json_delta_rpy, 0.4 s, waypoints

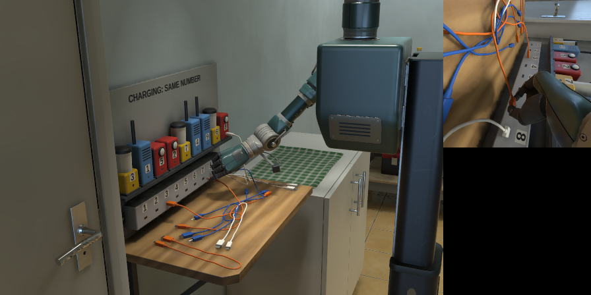R 556 -272 66, 79 -1 -61, 5 100 5, 5, tips 18 33 124, 16 60 125, 7 46 62, -10 43 56, -22 42 51. Base. Camera -146 1043 625, 43 -85 -29, -90 -44 -3

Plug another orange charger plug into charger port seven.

{"arm": {"position": {"x": 0.9, "y": 1.1, "z": 0.3}, "rotation": {"roll": -1.5, "pitch": 0.3, "yaw": 1.5}, "grip": 0.00, "thumb": {"thumb_x": -2.0, "thumb_y": 8.0, "thumb_z": -2.0}, "index": {"index_x": 0.7, "index_y": -8.7, "index_z": -2.9}, "middle": {"middle_x": 0.0, "middle_y": 0.1, "middle_z": 0.1}, "ring": {"ring_x": -0.5, "ring_y": -0.5, "ring_z": -0.6}, "little": {"little_x": 0.4, "little_y": 0.1, "little_z": 0.1}}}
